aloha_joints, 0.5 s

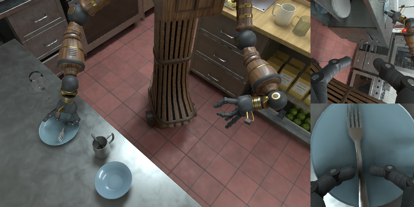R joints -12 59 80 39 -55 113, 439 -704 21, 27 -35 -90, -41 -88 22, 20, tips 0 -20 128, 23 92 137, 0 18 130, -23 93 137. L joints 40 -4 52 -121 106 -103, 600 3 153, -29 -84 -47, -26 -40 88, 36, tips 0 28 145, 23 -103 129, 0 -26 146, -23 -102 129. Torso joints 921. Camera 1099 -411 1041, -55 13 -82, 22 98 1
[0.699, -0.065, 0.910, -2.114, 1.847, -1.794, 0.28, 0.000, 0.028, 0.145, 0.023, -0.103, 0.129, 0.000, -0.026, 0.146, -0.023, -0.102, 0.129, -0.213, 1.029, 1.391, 0.689, -0.955, 1.973, 0.15, 0.000, -0.020, 0.128, 0.023, 0.092, 0.137, 0.000, 0.018, 0.130, -0.023, 0.093, 0.137, 0.921]

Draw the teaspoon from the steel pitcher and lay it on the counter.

[0.693, -0.065, 0.923, -2.113, 1.850, -1.789, 0.28, 0.000, 0.028, 0.145, 0.023, -0.103, 0.129, 0.000, -0.026, 0.146, -0.023, -0.102, 0.130, -0.225, 1.040, 1.401, 0.696, -0.952, 1.983, 0.16, 0.000, -0.020, 0.128, 0.023, 0.102, 0.129, 0.000, 0.018, 0.130, -0.023, 0.103, 0.129, 0.921]
